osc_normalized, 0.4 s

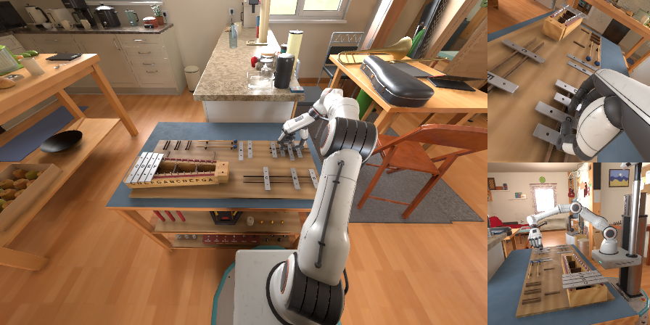R 648 -89 755, -17 1 -99, 5 100 1, 11, tips 24 44 155, 24 90 157, 9 62 106, -14 57 94, -31 55 84. Base. Head 0 48. Camera 21 156 1349, 67 0 -74, 0 -100 0

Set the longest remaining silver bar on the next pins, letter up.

[0.005, -0.001, -0.031, 0.000, 0.000, 0.000, 0.85, 0.001, 0.000, -0.007, 0.001, -0.005, -0.006, 0.000, 0.000, 0.000, 0.000, 0.000, 0.000, 0.000, 0.000, 0.000, 0.000, 0.000, 0.000, 0.000, 0.000]
